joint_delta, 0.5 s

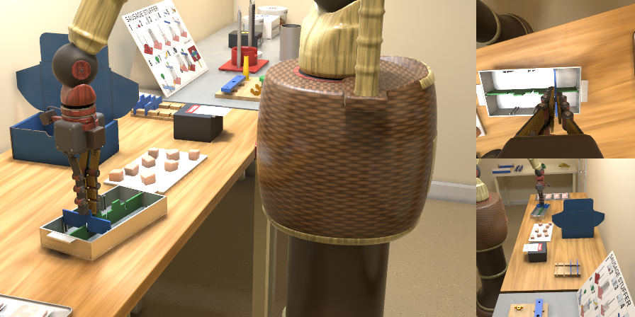R joints -34 32 38 83 0 28 -124, 505 323 82, 0 -1 -100, 37 93 -1, 3. Torso joints 409. Camera 51 1584 673, 11 -93 -35, -99 -13 1

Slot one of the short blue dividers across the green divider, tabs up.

R500521506489501484499497
